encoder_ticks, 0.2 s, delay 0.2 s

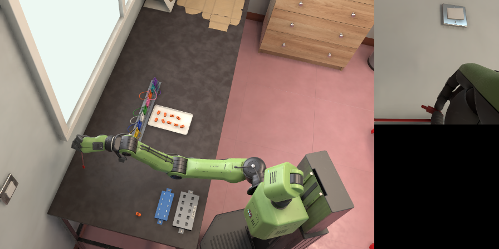R joints 69 22 70 -53 -50, 771 -437 342, 55 -75 -37, 82 41 40, 0, tips 17 38 106, 19 56 108, 6 45 62, -10 43 56. Torso joints 495. Base. Camera 613 374 1669, -19 -50 -84, -97 24 7
2828,2294,2844,1442,1484,0,17,38,106,19,56,108,6,45,62,-10,43,56,495,0,0,2048

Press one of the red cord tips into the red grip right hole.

2828,2294,2844,1442,1483,0,18,45,103,20,49,104,6,45,62,-10,44,56,495,0,0,2048
